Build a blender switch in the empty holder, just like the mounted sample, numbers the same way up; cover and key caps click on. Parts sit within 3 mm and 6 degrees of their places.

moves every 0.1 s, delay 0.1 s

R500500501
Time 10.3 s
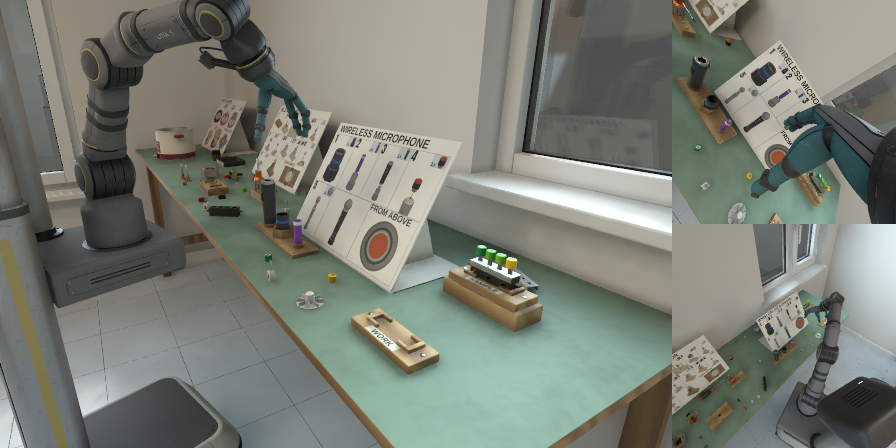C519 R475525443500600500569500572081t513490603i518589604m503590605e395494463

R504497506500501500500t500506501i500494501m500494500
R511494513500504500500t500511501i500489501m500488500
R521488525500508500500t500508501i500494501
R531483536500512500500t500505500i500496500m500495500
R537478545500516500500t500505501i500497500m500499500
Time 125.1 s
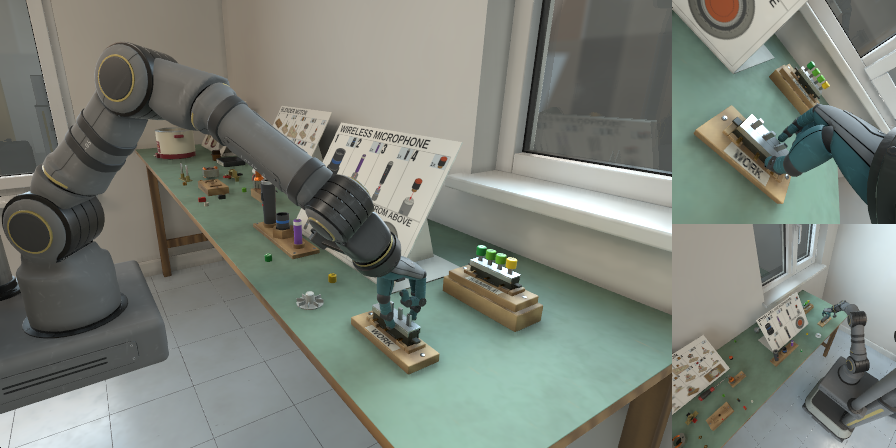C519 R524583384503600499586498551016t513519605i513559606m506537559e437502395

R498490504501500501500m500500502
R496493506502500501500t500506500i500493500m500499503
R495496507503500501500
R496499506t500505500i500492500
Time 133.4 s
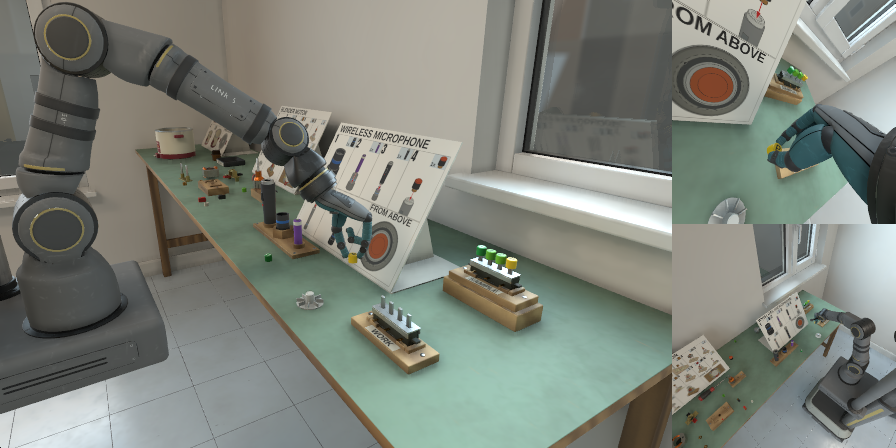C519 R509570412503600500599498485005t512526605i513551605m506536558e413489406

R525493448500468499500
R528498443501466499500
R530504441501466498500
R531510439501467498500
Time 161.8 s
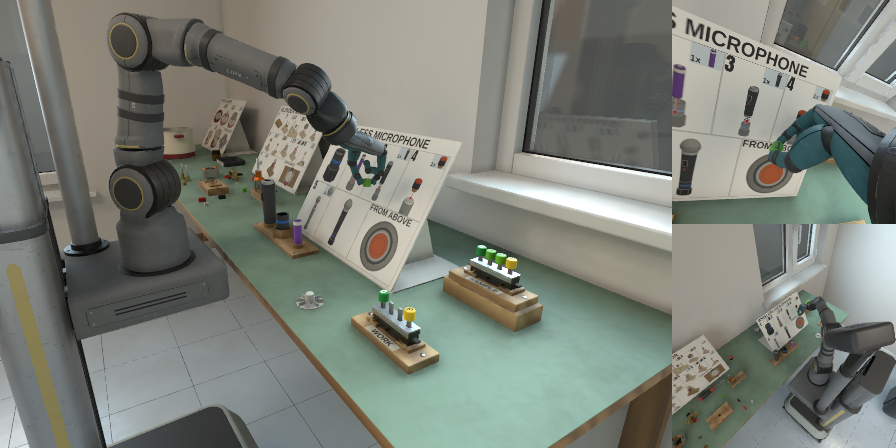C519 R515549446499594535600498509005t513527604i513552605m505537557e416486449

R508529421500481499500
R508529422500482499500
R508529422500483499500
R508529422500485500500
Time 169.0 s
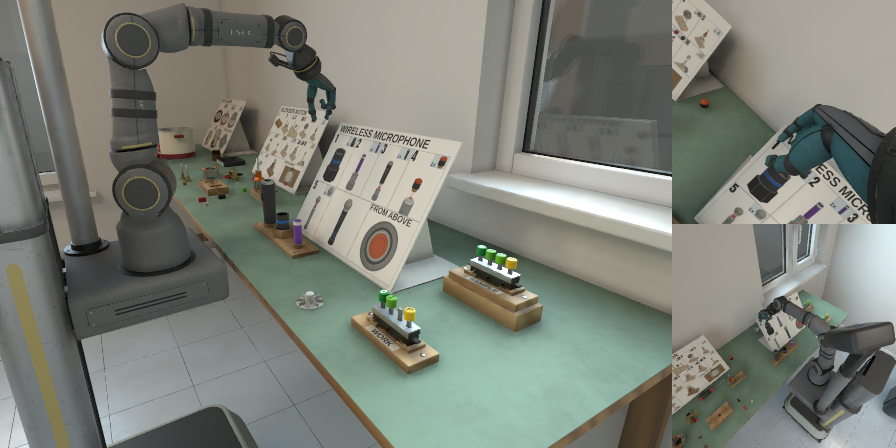C519 R487524527493599514578497562014t513521604i513558605m505537562e410486456

R464499583498496498500
R463499583498496498500
R463500582498496498500
R462503581498497497500
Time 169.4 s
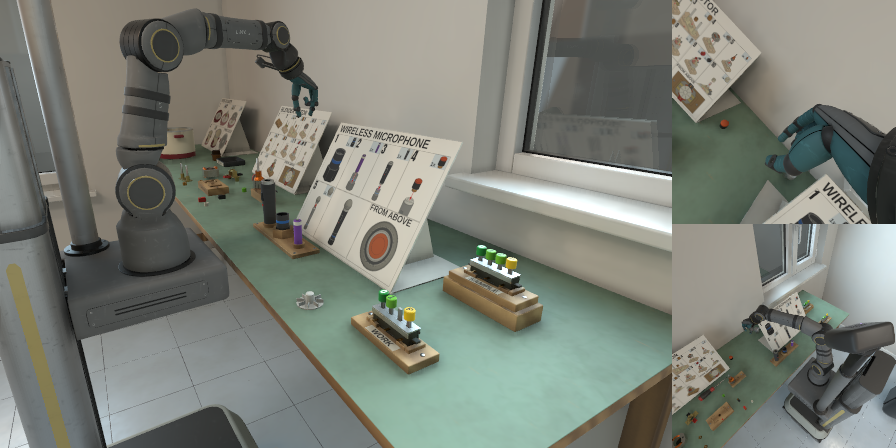C519 R476524553495599511575497566014t513521604i513558605m505537562e420488464

R460510578499497497500
R457518574499497497500
R454530567499497497500
R451540560499497497500
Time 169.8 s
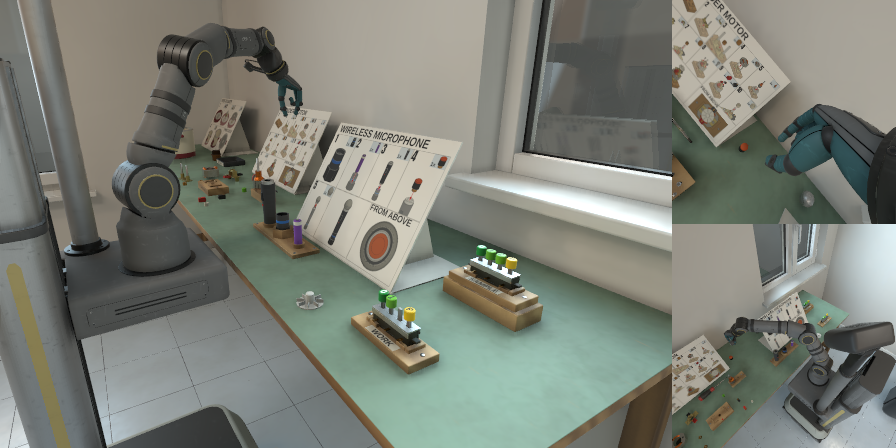C519 R463527578497600508573497568014t513521604i513558605m505537562e426496481

R450551550499497497500e494524539
R450559541499497497500
R450565533499497498500
R450569527499498498500
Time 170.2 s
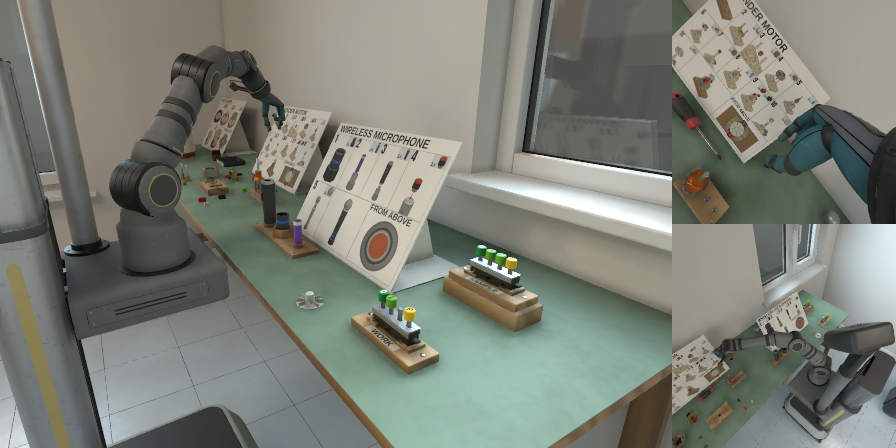C519 R447543594500600506571496570014t513521604i513558605m505537562e424504493

R451570524499498498500
R452570522499498498500
R456568520499498499500
R462564518499498499500
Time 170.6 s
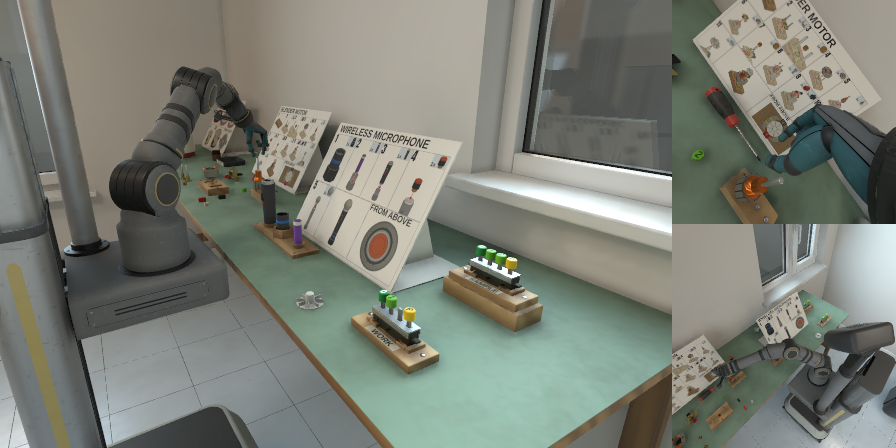C519 R433563601502600505569495572014t513521604i513558605m505537562e420509500

R472553513
R482539508
R491523503
R497511501
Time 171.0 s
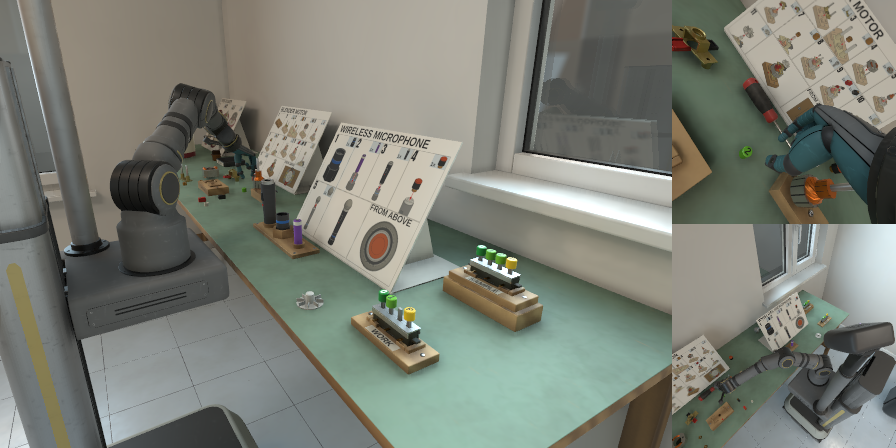C519 R422582606503600504568496573014t513521604i513558605m505537562e414518507

hold
hold
hold
hold
hold
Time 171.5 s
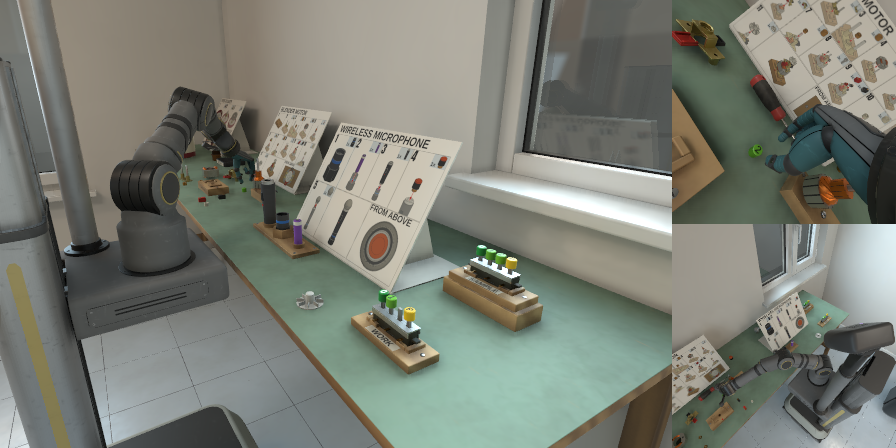C519 R422584606503600504568495573014t513521604i513558605m505537562e414518508

hold
hold
hold
hold
R501499499
hold
R501499498
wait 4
R497504502500501500500
R494509504500503499500
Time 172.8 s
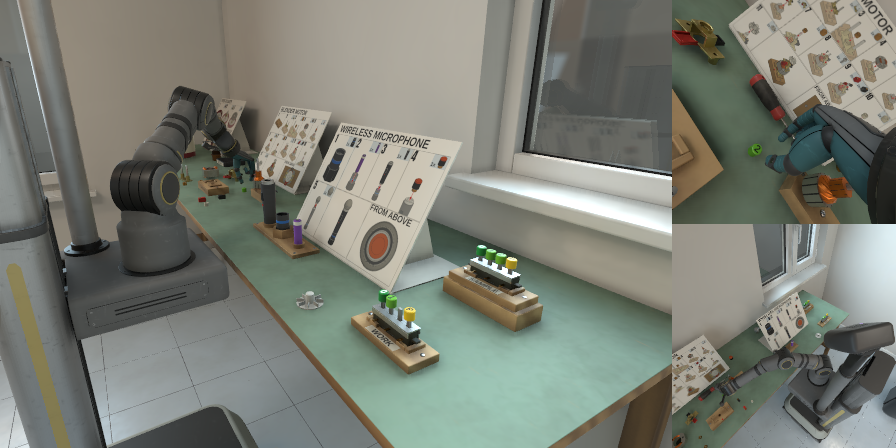C519 R422584606503600504568495573014t513521604i513558605m505537562e414518507

R492516505499504499500
R493520505t500503500i500498500
R495519503500502500500t500505500i500496500
R498515501t500505500i500496500
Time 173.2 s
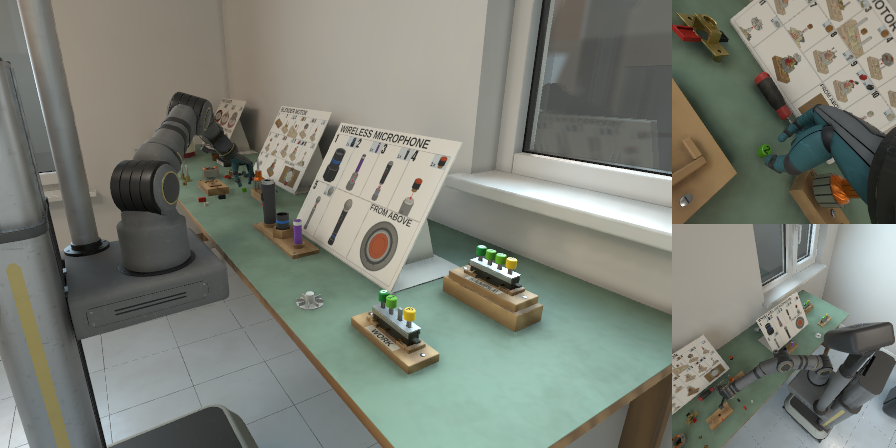C519 R420588607504600503570495571014t513521605i513558605m505537562e412522510

R500509500t500505500i500496500
Rt500504500i500495500
Rt499504500
Rt499500500i500498500
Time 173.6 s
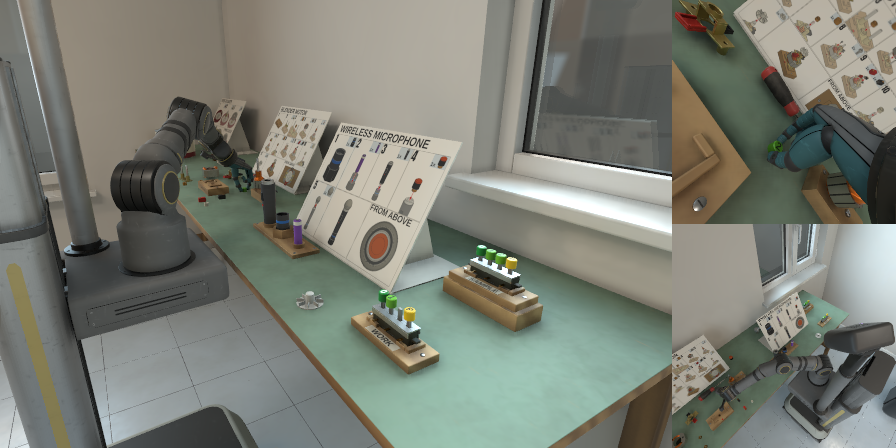C519 R419592608504600503571495570006t513526605i513553605m505537562e411524511

Rt500504499i500496499m500500499
Rm500500498
Rt501506499i501495499m500500497
hold
Rm500500497
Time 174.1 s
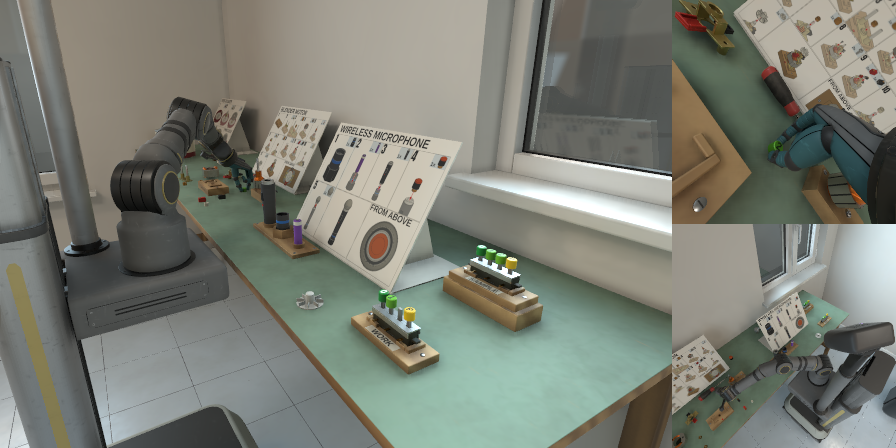C519 R419592608504600503571495570004t513528605i513552606m505537559e411524511

hold
R501493499
R503481498
R510465495
R520448490500501500500
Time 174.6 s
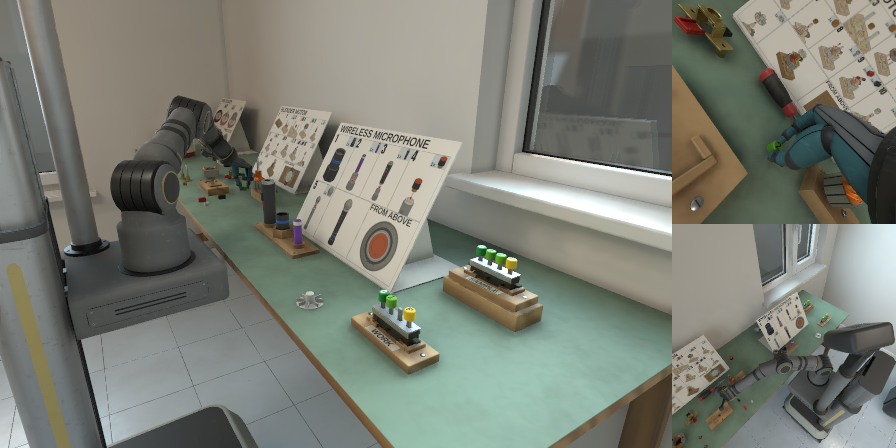C519 R420588607504600503571495570004t513528605i513552606m505537557e412522510

R531437484e518468479
R540431480500502500500
R545429478
R547429477500502500500
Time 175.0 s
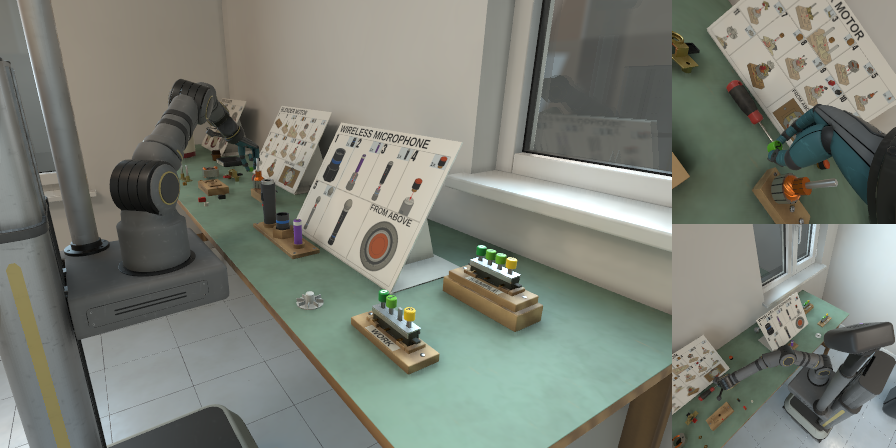C519 R431567602504600503572495569004t513528605i513552606m505537557e418512503

R547429476
R548429474499502500500
R548432469499502500500
R549437463499502500500
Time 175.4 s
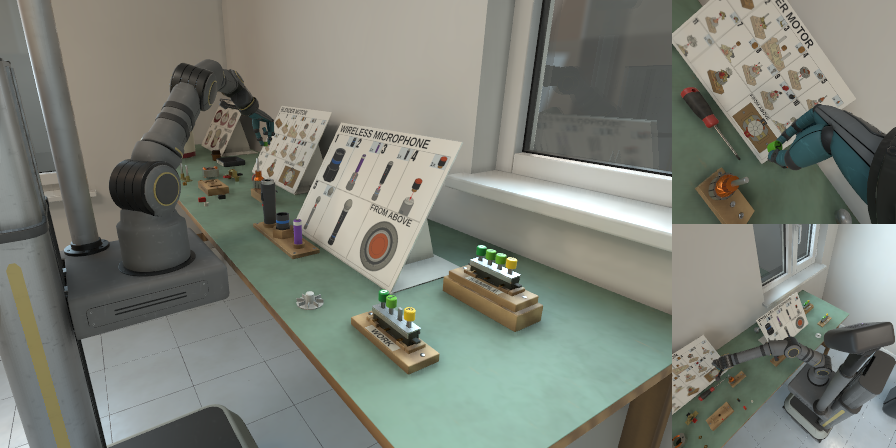C519 R445545595504600503573495568004t513528605i513552606m505537557e422505495

R549444454500502500500
R549453445500503500500
R547464437
R544475429500503500500
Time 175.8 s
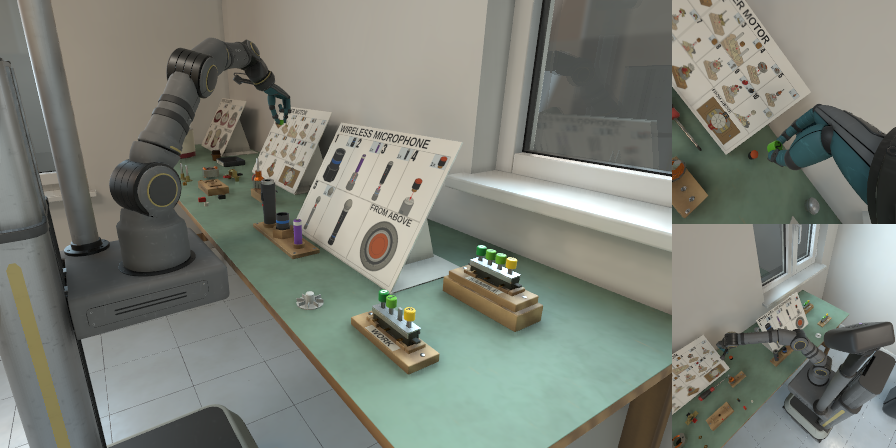C519 R461529579504600503575495566004t513528605i513552606m505537557e425496482

R541485424
R539493421499503501500
R538497420499503501500
R537499420499503501500
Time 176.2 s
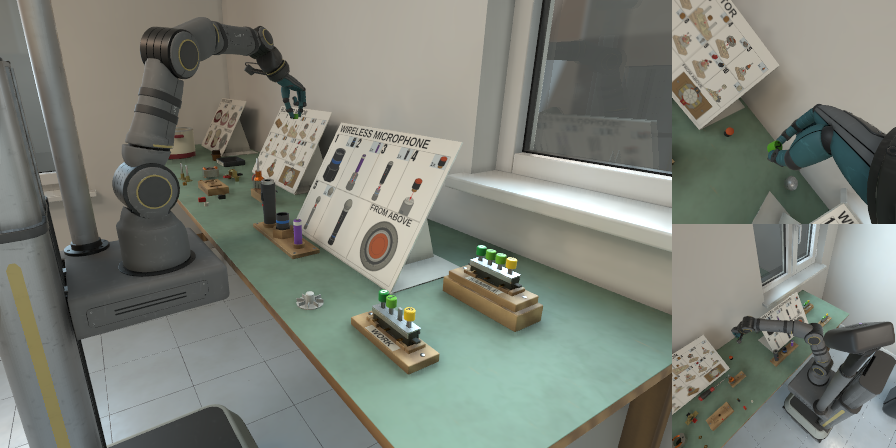C519 R474526555504600503577495564004t513528605i513552606m505537557e419488465

R537499419500503500500
R537500419500503500500
R537500419500503500500
R537500419499503500500
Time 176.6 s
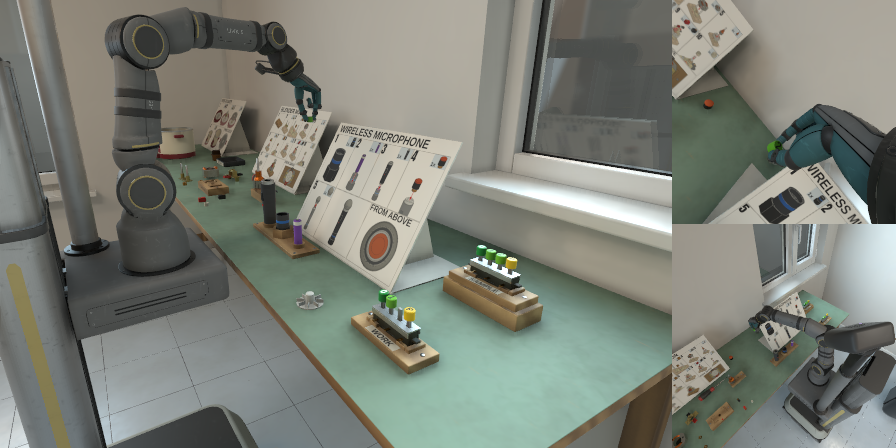C519 R485526530504600503579495562004t513528605i513552606m505537557e409486455

R537499419499503500500
R537499419499503500500
R537500420500503500500
R537500420500503500500
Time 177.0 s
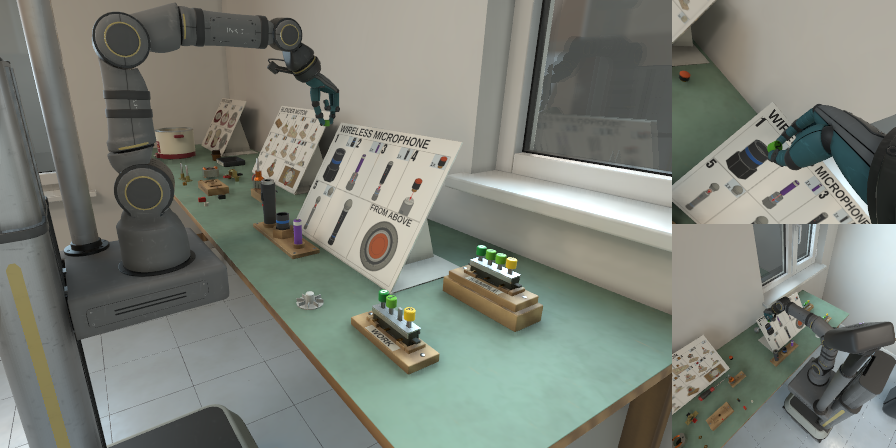C519 R496525508504600503580495559004t513528605i513552606m505537557e405486452

R537500420500503500500
R537500419499503500500
R537500419499503500500
R537500419
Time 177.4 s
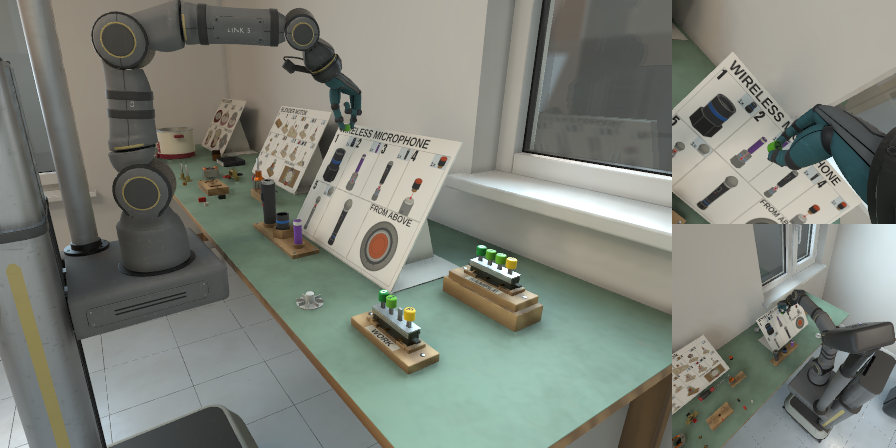C519 R509525479504600503582495557004t513528605i513552606m505537557e410486451

R537501420499503500500
R536502420
R534506419500503500500
R530511418
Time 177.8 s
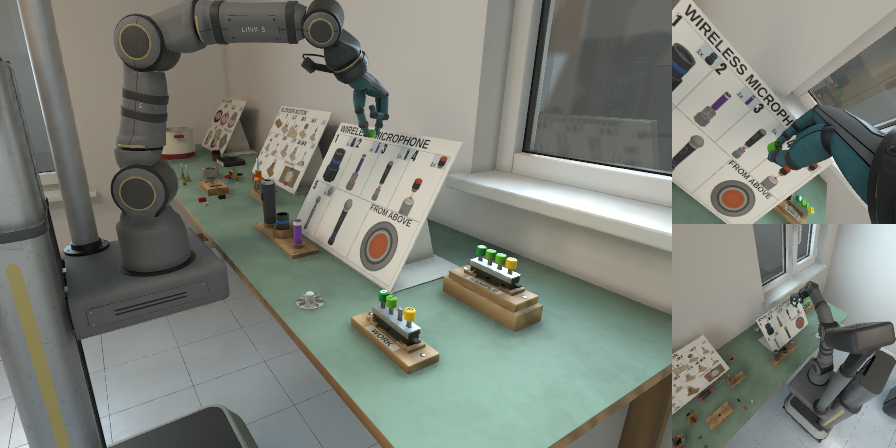C519 R520526454504600502584496554004t513528605i513552606m505537557e422487450

R525519418500503500500
R519527419e536516477
R512536422499503499500
R505543425
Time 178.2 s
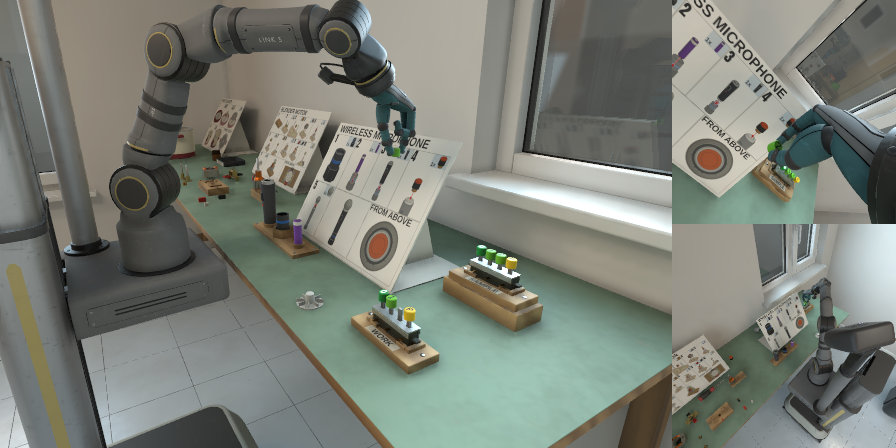C519 R527532431503600502585496553004t513528605i513552606m505537557e432491446

R499550429500502499500
R494554432500502500500
R491558434500502500500
R490559436499502500500
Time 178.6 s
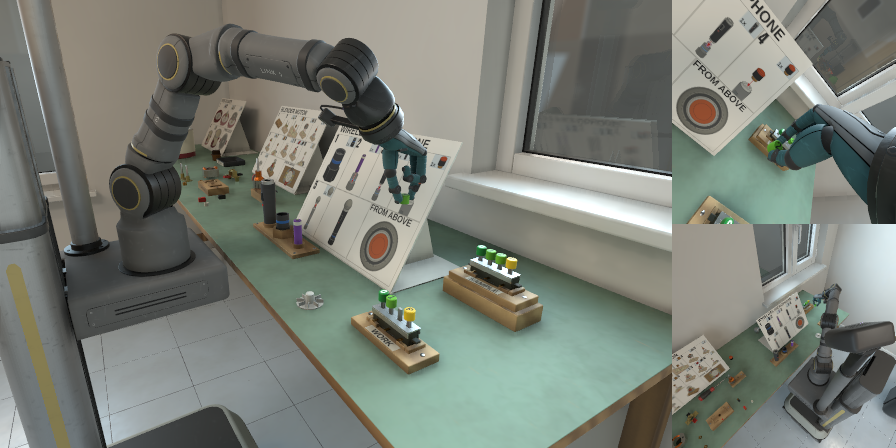C519 R527547409504600503586495551004t513528605i513552606m505537557e440496438

R490559440499502500500
R491557446
R492550457
R494541470500501500500
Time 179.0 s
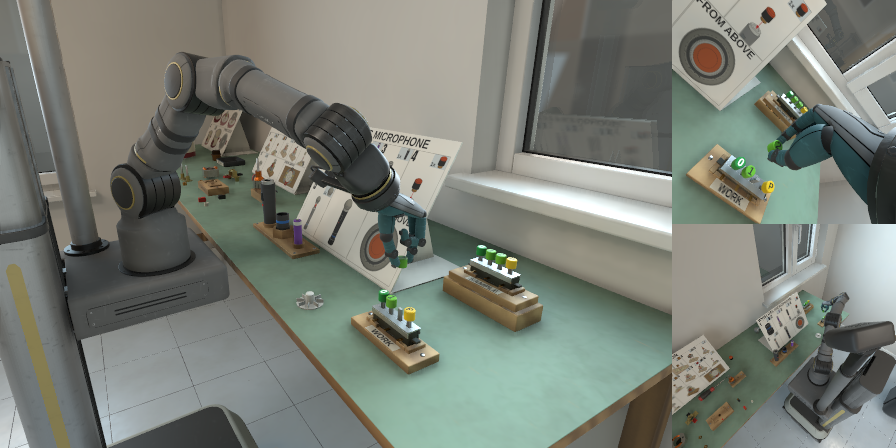C519 R524568388504600502587495549004t513528605i513552606m505537557e447506425

R497528482
R499516492
hold
hold
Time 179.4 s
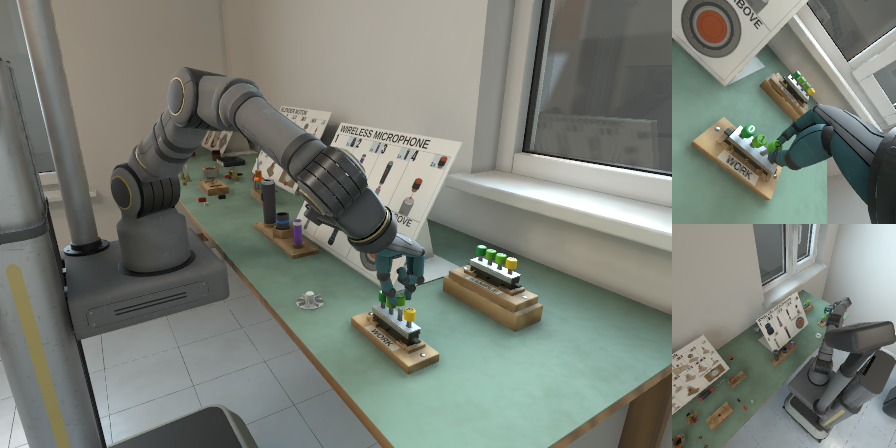C519 R523575383504600502587495549004t513528605i513552606m505537557e448509422

hold
hold
Rt502505498
hold
hold
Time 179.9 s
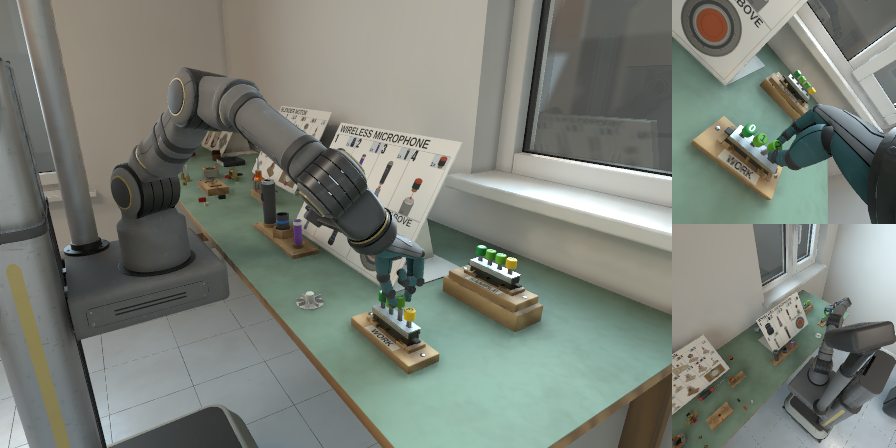C519 R523575383504600502587495549004t514528605i513552606m505537557e448509422

hold
hold
Rt499504499
hold
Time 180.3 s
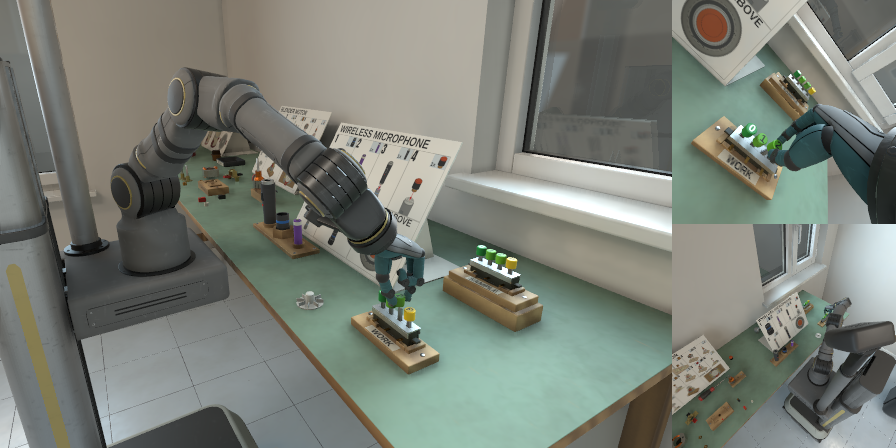C519 R523575383504600502587495549004t514528604i513552606m505537557e448509422

hold
hold
hold
R500500501
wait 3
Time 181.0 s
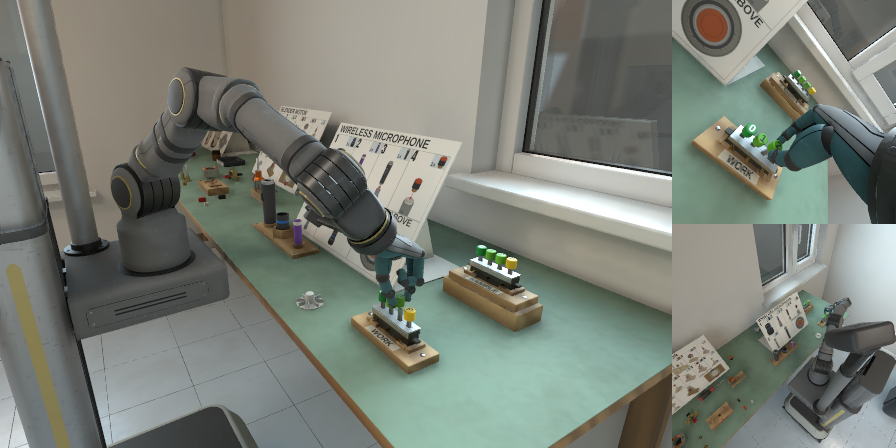C519 R523575383504600502587495549004t514528604i513552606m505537557e448509422

R501500501501499498500
R501501500503497496500
R501502500503497495500
R500503499
R501503500
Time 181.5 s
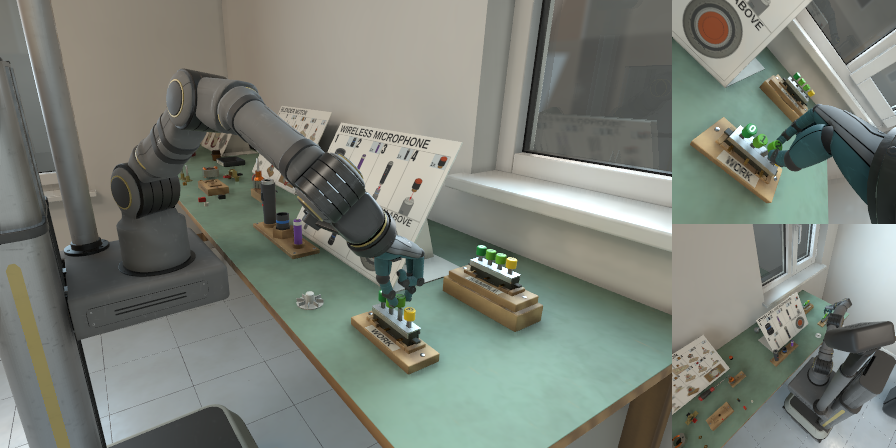C519 R523575383507600504586492550004t514528604i513552606m505537557e448510421

R500504500500500500500
R500504501
R500504501
R500504501
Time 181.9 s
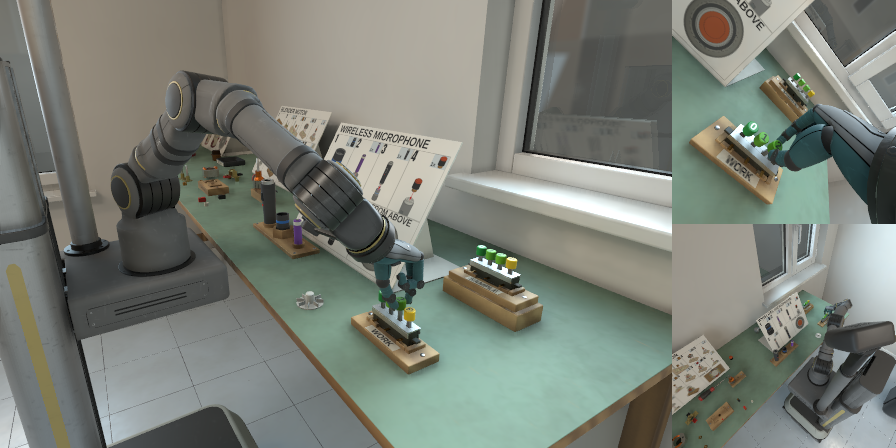C519 R523577383508600505586490551004t514528604i513552606m505537557e448511420

hold
R500503500
hold
hold
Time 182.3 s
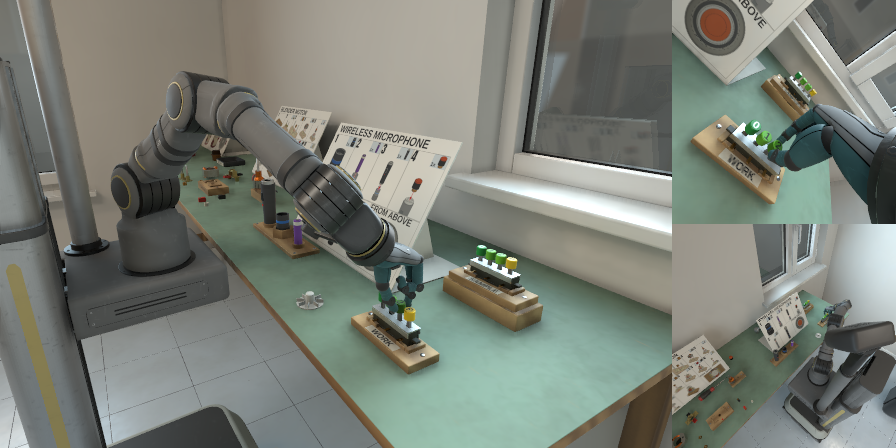C519 R523578383508600505586490551004t514528604i513552606m505537557e448511420

hold
Rt500503500i500496499
R501500501t500501500i500499500
Rt500499500i500501500
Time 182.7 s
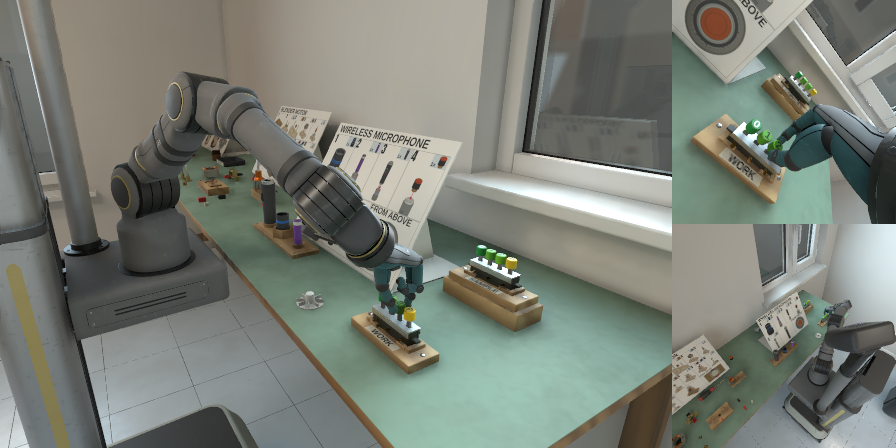C519 R523578383508600505586490551004t513527605i513552606m505537557e448511420

Ri500501500
Rt500498500i500502500
Rt500497500i500503500
Rt500495500i500505500m500500501
